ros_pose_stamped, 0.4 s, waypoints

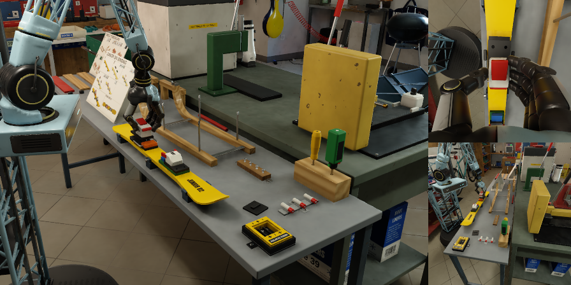R 396 255 126, -6 16 -99, 92 40 1, 38, tips 0 -33 175, 30 22 178, 0 29 178, -30 29 178. Base. Camera 432 -1310 722, 14 91 -40, 99 -16 0
pose: {position: {x: 0.3960, y: 0.2546, z: 0.1262}, orientation: {x: -0.545, y: -0.834, z: -0.052, w: 0.068}}
gripper: {position: 0.0382}
thumb: {thumb_x: 0.0000, thumb_y: -0.0329, thumb_z: 0.1752}
index: {index_x: 0.0303, index_y: 0.0217, index_z: 0.1783}
middle: {middle_x: 0.0000, middle_y: 0.0286, middle_z: 0.1777}
ring: {ring_x: -0.0303, ring_y: 0.0289, ring_z: 0.1781}
base: {forward: 0.0000, left: 0.0000, turn_left: 0.000}

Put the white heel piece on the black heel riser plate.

pose: {position: {x: 0.3916, y: 0.2620, z: 0.1175}, orientation: {x: -0.545, y: -0.834, z: -0.051, w: 0.067}}
gripper: {position: 0.0233}
thumb: {thumb_x: 0.0000, thumb_y: -0.0106, thumb_z: 0.1681}
index: {index_x: 0.0303, index_y: 0.0077, index_z: 0.1729}
middle: {middle_x: 0.0000, middle_y: 0.0168, middle_z: 0.1743}
ring: {ring_x: -0.0303, ring_y: 0.0167, ring_z: 0.1747}
